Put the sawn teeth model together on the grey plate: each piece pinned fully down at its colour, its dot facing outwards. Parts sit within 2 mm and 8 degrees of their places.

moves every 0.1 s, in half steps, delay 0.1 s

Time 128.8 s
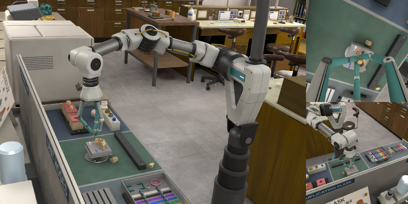C523 R457669566506600501596494529006t500497698i511506699m489506699e506585637

hold
R503510498
hold
hold
hold
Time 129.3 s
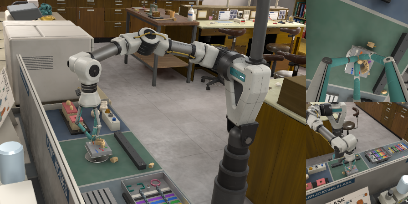C523 R456674566505600501597495524006t500497698i511506699m489506699e506588637

R502498499502498499500
R501500497503494498500
R499502498502492496500
R501502497502492496500
R500502500
R502504499502496499500t500505498m515495495
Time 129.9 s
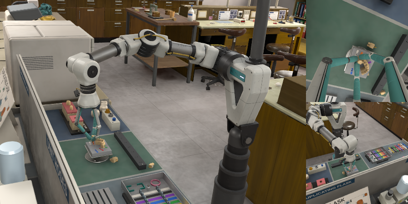C523 R456674566506600502596493527006t500497698i511506699m489506699e506590635

R502508499
R503512498
R504510500501500502500
R504512500i484495494m514496495
hold
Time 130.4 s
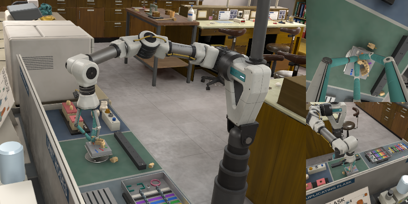C523 R456675566507600503595493529006t500497698i511506699m489506699e506591634

hold
hold
hold
R502512503
R504514502
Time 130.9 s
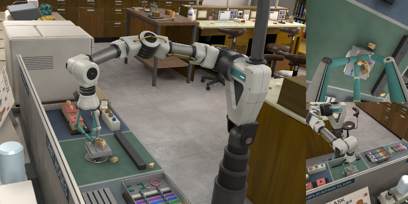C523 R456676565506600503596493529006t500497698i510506698m488506699e506591634

Rt500504499i486495496m516496495
R504512502
hold
hold
R502508503497502495500
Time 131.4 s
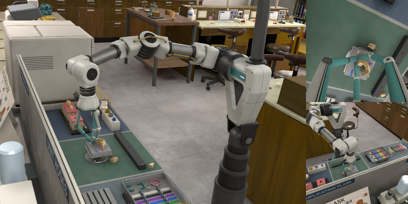C523 R456676566506600503596493529005t500497698i509506698m488506699e506591634

R499504505494504490500
R495498508488508479500
R492494510483512471500
R492492507483512471500t499503499i486496495
R496490505486510476500t499503499m517495494
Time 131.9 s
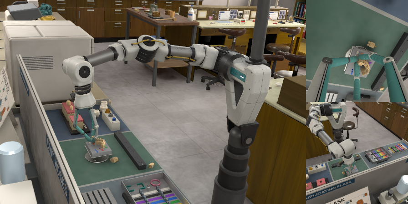C523 R455676566518598496595484525005t500497698i510506699m488506699e505596634

Rt499503499
R503492501496504493500t499503499
Rt499503499
Rt499502499m517496494
Rt499502499
